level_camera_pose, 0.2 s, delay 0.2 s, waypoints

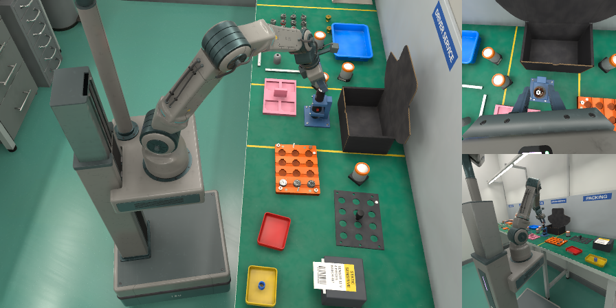R 322 1052 1045, 49 87 6, 10 1 -99, 36. Base. Camera 1229, 0 82 58, 100 0 0
R580763511549587506510501401036 B500500500

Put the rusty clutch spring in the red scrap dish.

R580763511548587506510501401000
